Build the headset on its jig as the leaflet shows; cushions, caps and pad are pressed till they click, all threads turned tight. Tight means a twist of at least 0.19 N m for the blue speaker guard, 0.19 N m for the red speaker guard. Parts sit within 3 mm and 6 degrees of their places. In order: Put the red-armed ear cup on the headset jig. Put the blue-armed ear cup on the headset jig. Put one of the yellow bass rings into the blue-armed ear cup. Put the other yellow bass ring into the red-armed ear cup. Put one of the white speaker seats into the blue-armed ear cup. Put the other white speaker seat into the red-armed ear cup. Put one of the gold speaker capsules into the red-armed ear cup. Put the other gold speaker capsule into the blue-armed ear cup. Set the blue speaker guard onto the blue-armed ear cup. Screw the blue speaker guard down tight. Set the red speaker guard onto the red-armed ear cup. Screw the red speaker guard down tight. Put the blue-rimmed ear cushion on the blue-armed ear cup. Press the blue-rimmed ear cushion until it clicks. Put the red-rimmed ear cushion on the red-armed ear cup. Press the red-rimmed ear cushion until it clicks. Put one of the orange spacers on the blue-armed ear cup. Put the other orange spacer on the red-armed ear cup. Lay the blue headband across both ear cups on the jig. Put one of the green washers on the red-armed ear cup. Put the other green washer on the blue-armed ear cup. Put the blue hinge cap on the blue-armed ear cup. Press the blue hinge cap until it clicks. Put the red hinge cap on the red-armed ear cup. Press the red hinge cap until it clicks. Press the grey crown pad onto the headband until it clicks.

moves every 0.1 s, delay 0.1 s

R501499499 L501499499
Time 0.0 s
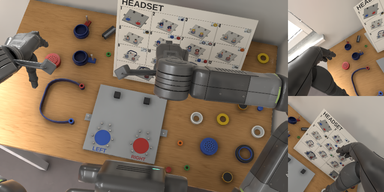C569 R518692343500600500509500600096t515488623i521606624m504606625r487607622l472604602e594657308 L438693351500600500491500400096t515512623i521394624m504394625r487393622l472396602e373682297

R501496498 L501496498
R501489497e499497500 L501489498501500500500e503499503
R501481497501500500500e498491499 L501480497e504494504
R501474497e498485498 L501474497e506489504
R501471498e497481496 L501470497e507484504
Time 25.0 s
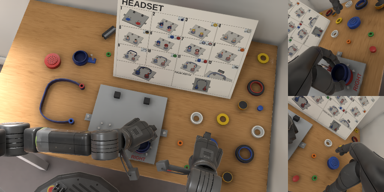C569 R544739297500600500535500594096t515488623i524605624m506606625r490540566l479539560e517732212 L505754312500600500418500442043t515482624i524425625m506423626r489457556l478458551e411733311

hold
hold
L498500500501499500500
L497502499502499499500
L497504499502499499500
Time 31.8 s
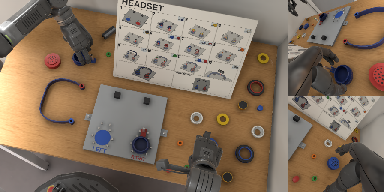C569 R544739298500600500535500594096t515488623i524605624m506606625r490540566l479539560e517732212 L450760393500600500440500580060t515491624i524416626m506415626r490460566l478461560e395699354

L499507499
L499505499
hold
hold
hold
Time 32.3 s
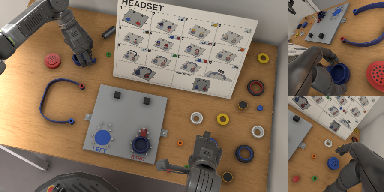C569 R544739298500600500535500594096t515488623i524605624m506606625r490540566l479539560e517732212 L450762393500600500440500580060t515491624i524416626m506415626r490460566l478461560e396699353

Lt500495500i500504500m500505500
L500499499
Li500505500m500505500
Lt500496500i500505500m501505500
Lt500496500i500505500m501505500
Lt500501500i500502500m500501500
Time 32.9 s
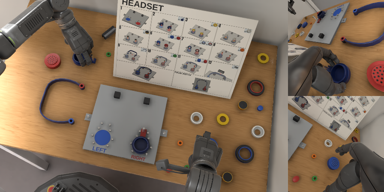C569 R544739298500600500535500594096t515488623i524605624m506606625r490540566l479539560e517732212 L450762393500600500440500580048t515485624i524423625m506422625r490460566l478461560e397699353

Lt500495499i499502499m500502499
Lt500492499i499502499m500503499r500500498l501499498
Lt500491499i500503499m500504499r500500497
L500498499i500504500l501500497
L500492499t500493499i500504500m500504499r500500497l500500498
L500483499t500492499i500504500m500505499l500500498
L501471496500498500500t501491499i499505500m500506499r500499497l500499498
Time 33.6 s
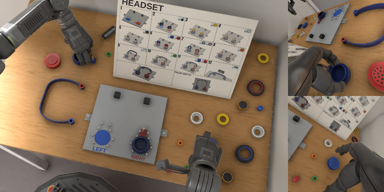C569 R544739298500600500535500594096t515488623i524605624m506606625r490540566l479539560e517732212 L450760393500600500440500580044t515483624i524425625m506423625r490460562l479461556e395699354

L502461489500495500500t501489499m500507499l501499498
L506463478500489500500t501488498i499506499m500508498r500499497l501499498
L510475466500480500500t501486498i500507499m500509498l500499498
L514488456500474500500t501485498i500508499r500499498l500500498e458519485
L515495450500471500500
